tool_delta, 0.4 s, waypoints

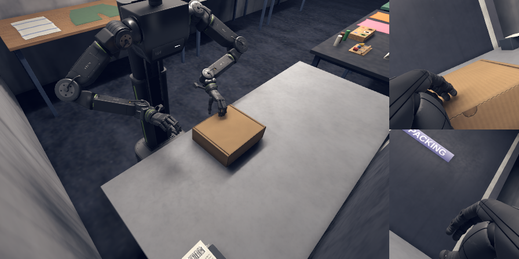R -64 634 607, 67 55 -49, 37 -83 -41, 21, tips 12 23 104, 20 56 105, 5 57 105, -9 34 55, -18 33 50. L 110 713 813, -5 83 -55, -61 41 68, 64, tips 13 -1 105, 18 -77 106, 3 -78 105, -11 -78 102, -24 -79 90. Base. Camera 796, 1 71 70, 100 -1 0

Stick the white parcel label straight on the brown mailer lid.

R500500500500500500499t500501500i500499500m499499500r500500500l500500500 L491461445478513500496t500499500i500501500m500502500r501503500l500501500
